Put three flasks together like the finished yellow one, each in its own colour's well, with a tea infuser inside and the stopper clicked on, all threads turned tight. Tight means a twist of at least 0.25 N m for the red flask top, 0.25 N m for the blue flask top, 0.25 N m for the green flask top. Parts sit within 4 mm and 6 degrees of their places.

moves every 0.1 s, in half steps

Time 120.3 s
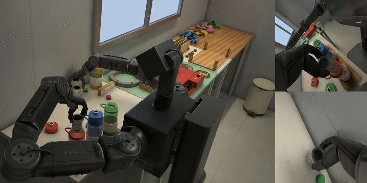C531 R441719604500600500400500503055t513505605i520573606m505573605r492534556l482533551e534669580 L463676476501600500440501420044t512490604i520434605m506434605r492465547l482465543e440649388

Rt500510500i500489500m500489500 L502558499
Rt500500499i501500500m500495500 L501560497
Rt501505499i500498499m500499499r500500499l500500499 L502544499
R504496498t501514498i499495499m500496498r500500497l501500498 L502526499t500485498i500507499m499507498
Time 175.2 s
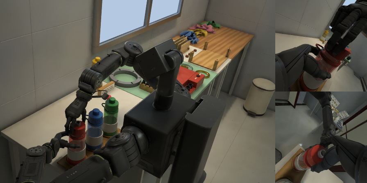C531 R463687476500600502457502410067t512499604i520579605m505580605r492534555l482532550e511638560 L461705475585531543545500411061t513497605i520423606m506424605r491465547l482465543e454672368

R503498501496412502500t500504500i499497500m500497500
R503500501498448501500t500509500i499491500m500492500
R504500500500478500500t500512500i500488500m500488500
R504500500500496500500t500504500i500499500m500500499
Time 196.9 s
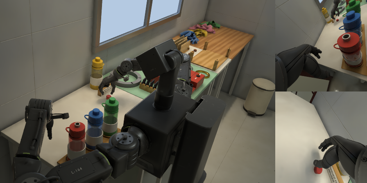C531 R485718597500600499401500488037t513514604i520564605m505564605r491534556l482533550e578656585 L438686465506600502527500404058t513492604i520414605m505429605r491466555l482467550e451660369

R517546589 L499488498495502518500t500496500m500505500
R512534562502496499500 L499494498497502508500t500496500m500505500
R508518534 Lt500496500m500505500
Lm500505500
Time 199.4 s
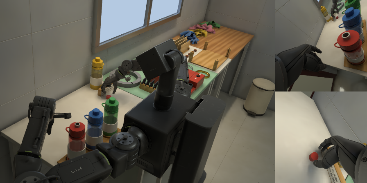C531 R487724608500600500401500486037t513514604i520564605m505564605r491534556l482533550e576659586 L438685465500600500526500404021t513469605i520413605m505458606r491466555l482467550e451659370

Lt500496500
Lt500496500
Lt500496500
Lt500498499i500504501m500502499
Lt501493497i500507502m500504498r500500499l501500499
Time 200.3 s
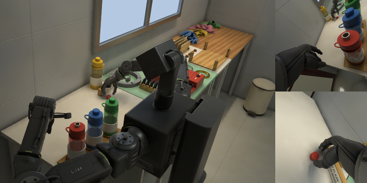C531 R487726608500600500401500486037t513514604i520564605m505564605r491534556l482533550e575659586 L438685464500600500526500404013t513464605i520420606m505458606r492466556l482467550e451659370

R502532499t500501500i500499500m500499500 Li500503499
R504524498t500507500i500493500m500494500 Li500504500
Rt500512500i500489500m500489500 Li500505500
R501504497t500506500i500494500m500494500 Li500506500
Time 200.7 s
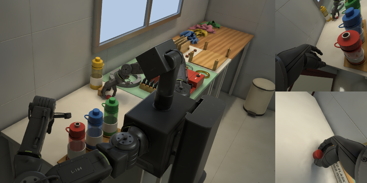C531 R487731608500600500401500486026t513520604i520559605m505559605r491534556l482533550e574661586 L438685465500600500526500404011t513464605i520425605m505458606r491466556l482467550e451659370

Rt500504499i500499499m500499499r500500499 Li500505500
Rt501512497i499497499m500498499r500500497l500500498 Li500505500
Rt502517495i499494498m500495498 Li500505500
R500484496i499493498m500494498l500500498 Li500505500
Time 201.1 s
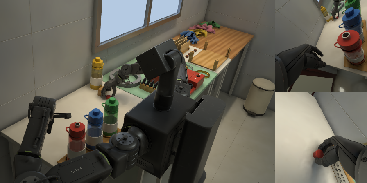C531 R487731608500600500401500486024t513522604i520559605m505559605r492534553l482533548e574661586 L438685465500600500526500404007t513464605i520431605m505458606r491466556l482467550e451659370

R501466487t501515496i499490498m500491497r500500498l501500498e504482498 Li500505500
R494440461r500500498 Li500505500
R490420432r500500498l500500498 Li500505500
R484412409r500500498l500500498 Li500505500
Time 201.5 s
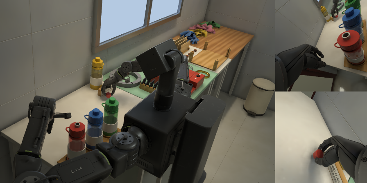C531 R486723602500600500401500486023t513522604i520557605m506558605r492534551l483533546e577657586 L438685465500600500526500404004t513464605i520438605m505457606r491466556l482467550e451659370

R482414394 Li500505500
R480422386t502516496i499492498r500500498l500501498 Li500505500
R478428381 Li500505500
R479432378e484464498 Li500505500
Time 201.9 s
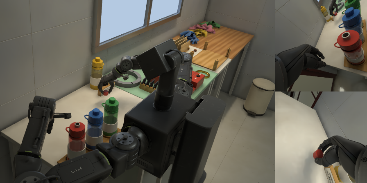C531 R483709583500600501401500486023t513522604i520557605m506558605r492533549l482534544e579653585 L438685464500600500526500404001t513464605i520444605m505457606r491466556l482467550e451659370

R478434376t502516495r500501499l500501499e469460499 Li500505500
R478436376 Li500505500
R478438376 Li500505500
R478440376 Li500505500
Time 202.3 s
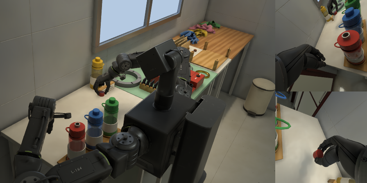C531 R479698562500600501401500486023t513522604i520557605m506558605r492534548l482535543e574646585 L438685464500600500526500404000t513464605i520450605m505457606r491466556l482467550e451659370

R477442374r500501499e437442491 Li500505500
R479442374e429434483 Li500505500
R478444372e421430476 Li500506500
R478446372e418430468 Lt500494498i499502499m500503499r500500499l500500499
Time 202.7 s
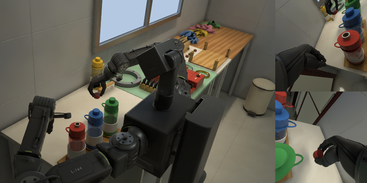C531 R475687540500600501401500486023t513522604i520557605m506558605r492535547l482535543e562635582 L438685464500600500526500404000t513464605i520455606m505457606r491466556l482467550e451659370

R478448372e414430459 Lt500495499m500502499r500500498
R478450372e413430451 Lt500496499l500500499
R478450372e412432440 Lt500496498i500501499l500500499
R478452372e415434431 Lt500495498m500503498r500500499l500500499
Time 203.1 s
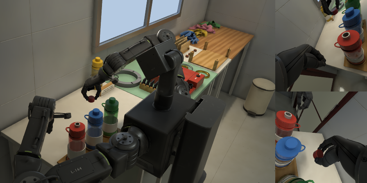C531 R470678518500600501401500486023t513522604i520557605m506558605r492535547l482535543e546622574 L438685464500600500526500404000t513463605i520455605m505457606r492466554l482467549e451659370

R477456370e418438423 Lr500500498l500500498
R477462370e419444416 L502498499
R478468367e422450408 Lr500500498
R478482372e423462405 Ll501499499
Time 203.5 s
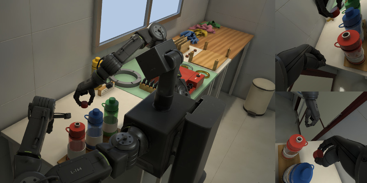C531 R466672495500600501401500486023t513522604i520557605m506558605r492535547l482535543e532612559 L438685464500600500526500404000t513463604i520455605m506458605r492466552l482467547e451659370

R481500379498498501500e428472407
R485520408
R493532444
R497528477
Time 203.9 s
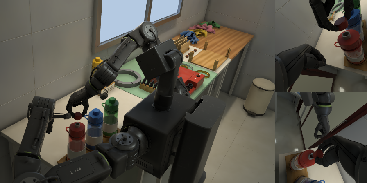C531 R463674477500600501401500486023t513522604i520557605m506558605r492535547l482535543e521608545 L438685464500600500526500404000t514463604i520455605m506458605r492466551l482466546e451659370

R502516495498500501500
R503506501
hold
hold
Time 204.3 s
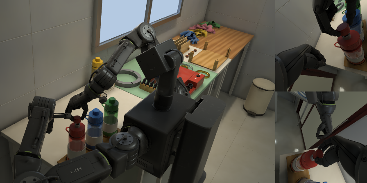C531 R463676476500600500401500486023t513522604i520557605m506558605r492535547l482535543e520609544 L438685464500600500526500404000t514463604i520455605m506458605r492466551l482466546e451659370

Lt500496498m499502499
R503498501
hold
R503498503
Lm500503499
R503498503
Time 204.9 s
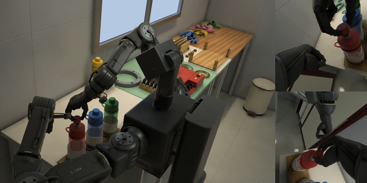C531 R463676476500600500401500486023t513522604i520557605m506558605r492535547l482535543e520609544 L438685464500600500526500404000t513463604i520455605m505458605r492466551l482466546e451659370

hold
hold
R505508502
R506516504
R506528504
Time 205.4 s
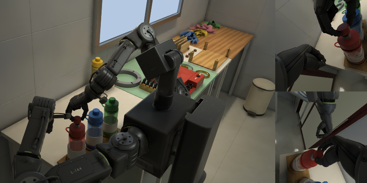C531 R463677477500600500401500486023t513522604i520557605m506558605r492535547l482535543e520609544 L438685464500600500526500404000t513463604i520455605m505458605r492466551l482466546e451659370

R505532502
R503526501
R503516501t502512497i499494499m499495499r500501500
R503508501t501504499i500498499m500498499
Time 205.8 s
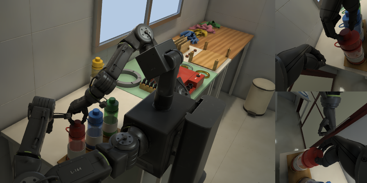C531 R463682477500600500401500486023t513522604i520558605m506558605r492535547l482535543e518611544 L438685464500600500526500404000t513463604i520455605m505458605r492466551l482466546e451659370

R504504500t500499500i500501500m500501500r500499500
Rt499499500i500501500r500499500
R503498501t499498500i500502500m500502500
R501484506t500498500i500502500m500502500
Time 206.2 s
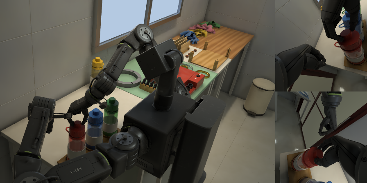C531 R463682477500600500401500486027t513520604i520560605m506560605r492535547l482535543e517611544 L438685464500600500526500404000t513463604i520455605m505458605r492466551l482466546e451659370

R499468518t500494500i500505500m500505500r500500501l500500501e520490511 L503496501
R494454546l501498502 L506482504
R487446578r500499505l500498504 L511464510
R481452605r500499504l500499503 L528444529501504502500
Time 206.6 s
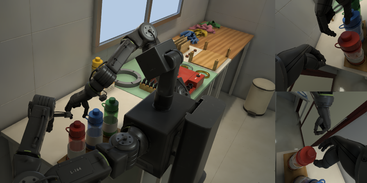C531 R462676483500600500401500486037t513515604i520564605m506564605r492534549l482533545e523610550 L438683464501600500526500404000t513463604i520455605m505458605r492466551l482466546e450659371

R477462620t500498500i499502500m500502500 L548434553501506502500e462470552
R477476626t500492500i499508500m500508500r500500502l500500501 L568442575500508500500e451460577
R475482627t500487500i500513500m500513500l500500501 L583458588500508500500e451448592
R477486626t500483500i500516500m500516500r500500502l500500501 L591476595500510500500e458436602
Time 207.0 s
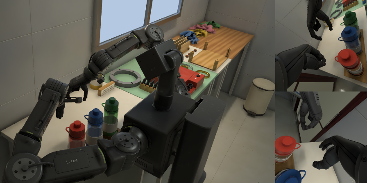C531 R457670505500600500401500485052t513507604i520572606m506572605r492534553l482533547e532616563 L448673476500600500522500403000t513463604i520455605m505458605r492466551l482466546e442652383

R477488626t500483499i500516499m500517500r500500503l501500503 L593488596500510500500e465436608
R477490626t500487499i500511499m500513500 L593496596500510500500e471442616
R475492627i500506499 L594504598502510499500
R475492625 L592508599502510499500
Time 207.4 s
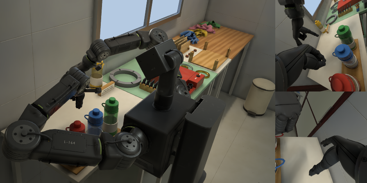C531 R452669527500600500401500485080t513490603i520589604m506589605r492534556l482533550e539623572 L464672493500600499517499401000t513463604i520455605m505458605r492466551l482466546e437642403

R477492620 L592508599502510499500
R482494598e512524517 L594510598502510499500
R489494568 L594510598502510499500
R494496536 L592510595502510499500e526478633
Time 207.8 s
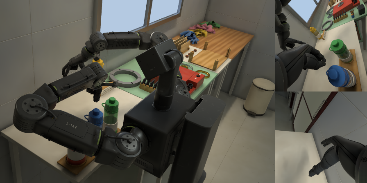C531 R448668545500600500401500485080t513489603i520589604m506590605r492534556l482533550e541628575 L480674511500600499511499401000t513463604i520455605m505458605r492466551l482466546e437636427

L586508591502508499500e533480623
L570506574502508499500
L552506553
L530502528
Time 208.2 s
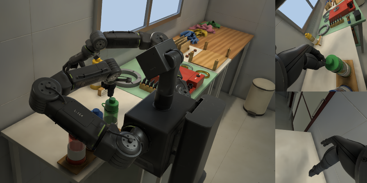C531 R448668547500600500401500485080t513489603i520589604m506590605r492534556l482533550e541629576 L493675525500600499506499400000t513463604i520455605m505458605r492466551l482466546e442633446

hold
L503498501
hold
hold
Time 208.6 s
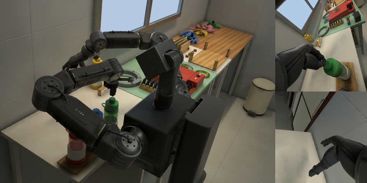C531 R448668547500600500401500486080t513489603i520589604m506590605r492534556l482533550e541629576 L494675527500600500506500400000t513463604i520455605m505458605r492466551l482466546e443633448

L501500497
hold
R500498496
R499498494
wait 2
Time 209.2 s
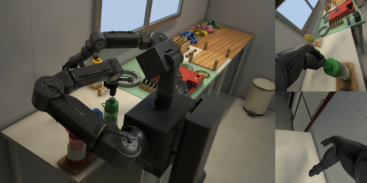C531 R448668547500600500401500486080t513489603i520589604m506590605r492534556l482533550e541628576 L494675527500600500506500400000t513463604i520455605m505458605r492466551l482466546e443633448

hold
L501514497
L501530497
L501538497
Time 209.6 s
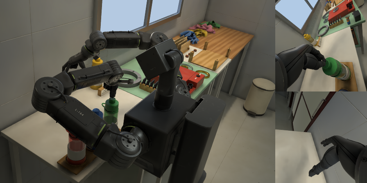C531 R448668547500600500401500486080t513489603i520589604m506590605r492534556l482533550e541628576 L494678527500600500506500400000t513463604i520455605m505458605r492466551l482466546e443635449

L501536497
L501528497t500493498i499503499m500503498
L501530497t501486495i499506498m500506497r500499499l500500499
L499532498t501482493i498508497m500508496r500499498l500500498
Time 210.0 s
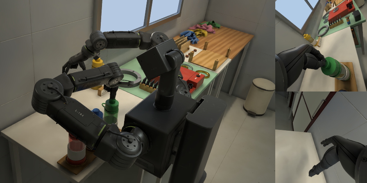C531 R448667546500600500401500486080t513489603i520589604m506590605r492534556l482533550e541628576 L494679526500600501506501400000t514462604i520455605m505459605r492465551l482466546e442636449

L499528498m499508496
R501500502 L500508500r500500498l500500498
L497486493t501485493i498508497m498505497r500499498
L477472462498500501500t501485493i498508497m500505497l500499499
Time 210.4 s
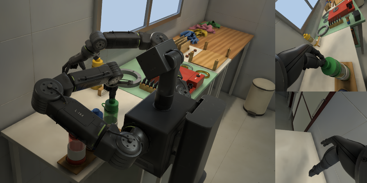C531 R448668547500600500401500486080t513489603i520589604m506590605r492534556l482533550e541629576 L494679526500600500506500400000t513459603i520455605m504462604r492464548l482466544e442636449

L454464422r500499499l500499499e475490408
L440472393r500499499e466500375
L436484386
L444494403
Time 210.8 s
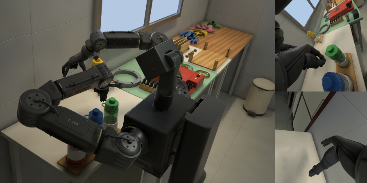C531 R448667546500600500401500485080t513489603i520589604m506590605r492534556l482533550e541629576 L484674509500600501506501400000t513458603i520454605m504462604r492463547l482465543e437636430

L456500425
L473510453
L485518472t501494497i499505498m501501499r499499498l500499499
L494526485t500500499i500503499m502499501r500500499
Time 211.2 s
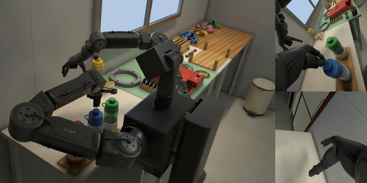C531 R448668547500600500401500486080t513489603i520589604m506590605r492534556l482533550e541629576 L478676501500600500506500400000t513459603i520454605m504461604r491463546l481464542e435640417

L498530495i500502500r500501501l501501501
L501530497t499499499m500499500r500502503l501502503
L502530499
L501530497t499498499m500499500r500501502
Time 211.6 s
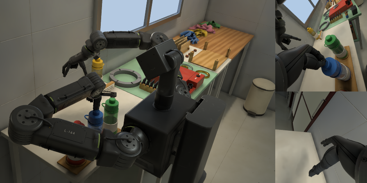C531 R448667547500600500401500486080t513489603i520589604m506590605r492534556l482533550e541629576 L478679501500600501506501400000t513461603i520456605m505461603r492465549l482466545e435642417

L500532496t499498499m500499501l500500501
Lt500495498i500501499m500500501r500500502l500500501
L500528496t501488495i499504498m500503498r500500501
L500508496t501484493i498506497m500505497r500499499l500500499
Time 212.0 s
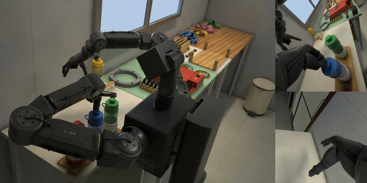C531 R448668547500600500401500486080t513489603i520589604m506590605r492534556l482533550e541629576 L478679501500600502506502400000t514461603i520456604m505462603r492465551l482466546e435642416

L495484489t501484493i498507497
L476472460r500500498l500499498e505494447
L454464426r500499498e512502398
L442472399i498509497l500499499e521518366
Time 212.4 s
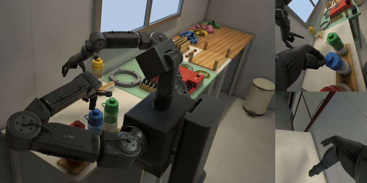C531 R448668547500600500401500486080t513489603i520589604m506590605r492534556l482533550e541629576 L473675494500600500506500400000t515460603i520455605m506462603r492464548l481465544e435642409

L437486392r500499498
L444496409l500500499
L456500430
L473508455
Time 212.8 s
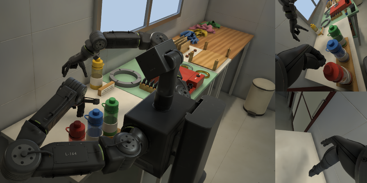C531 R448667546500600500401500486080t513489603i520589604m506590605r492534556l482533550e541629576 L464675478500600501506501400000t515460603i520455605m506462603r492463547l481465543e441648387

L486518473t499493498i499505498m499501500r499499498l500499499
L494526487t498499500i499501499m499498501r499500500l501500500
L498530495i499501499r500501502l501500501
L501530497t498499499r500502503l501501503
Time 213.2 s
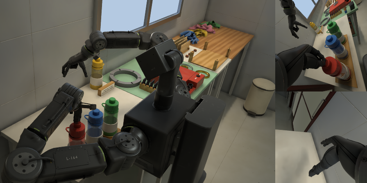C531 R448667546500600500401500486080t513489603i520589604m506590605r492534556l482533550e541629576 L462679476500600500506500400000t514460604i520454605m505461604r491464547l482465543e443651382

L502530499t499499499r500501503
L502530499t499496498i500503500m500501500r500501503l500501502
L501532497t500489495i499506498m500503498r500500501
Lt501484493i498508497m499505497r500500499l500500499
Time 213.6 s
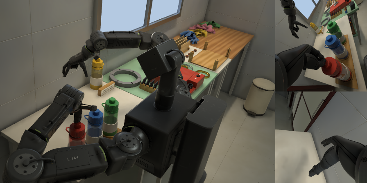C531 R448667546500600500401500486080t513489603i520589604m506590605r492534556l482533550e541629576 L462679476500600502506502400000t513461603i520456604m505462603r491465550l482466545e443652382

L501528497m500504497
L500506496r500499498
L500484496r500499498l500499499
L500466496
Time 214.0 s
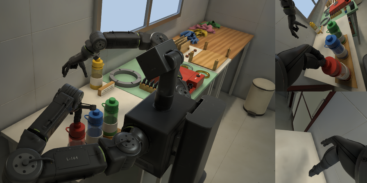C531 R447668547500600500401500486080t513489603i520589604m506590605r492534556l482533550e541629576 L462678476500600500506500400000t515459603i520454605m506462603r491464548l481465544e443652382

L502456499i498509497l500499499
L506464499
hold
hold
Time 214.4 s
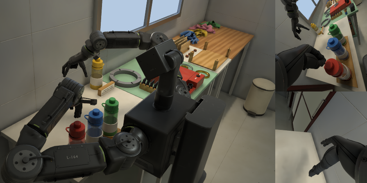C531 R448667546500600500401500486080t513489603i520589604m506590605r492534556l482533550e541629576 L462673476500600500506500400000t515459603i520454606m506462603r491464547l481465543e443649383

hold
hold
L494490485500498500500t499490496i498507497m499502499r500499499l500500499
L484480468500494500500t498505501i500495501m500492503r500500501l501501501
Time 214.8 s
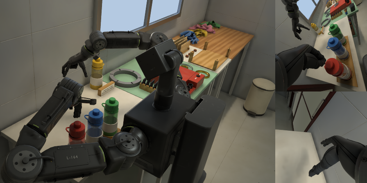C531 R448668547500600500401500486080t513489603i520589604m506590605r492534556l482533550e541629576 L462672475500600500506500400000t514459603i520454606m505462603r491464547l481465543e443649383

L467462440500488500500t497532504i502474503m502470506r500500503l501502503
L453450418500484500500t498550500i501460499m502456504r500502507l501503505
L444440403500482500500t498546498i500465496m499461500r500502505l501501505
L443440401500480500500t500526496m498475497r500501503l500500504e557510431
